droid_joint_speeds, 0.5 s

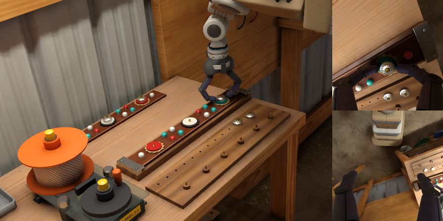R joints 136 -11 -98 91 -70 44 107, 284 16 303, 0 0 -100, 0 100 0, 126, tips 0 -74 146, 0 74 147. L joints 94 22 -128 57 -60 22 -145, 493 333 36, 0 0 -100, -6 -100 0, 34, tips 0 25 130, 0 -25 130. Torso joints 579. Base. Camera -618 887 717, 83 -28 -49, -37 -92 -11

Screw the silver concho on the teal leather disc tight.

[0.00, 0.00, 0.00, 0.00, 0.00, 0.00, 0.00, 0.00, 0.000, 0.000, 0.000, 0.000, 0.000, 0.000, -0.19, 0.05, 0.54, -0.17, -0.35, -0.34, 1.75, 0.73, 0.000, 0.000, 0.000, 0.000, 0.000, 0.000, 0.000, 0.000, 0.000, 0.000]
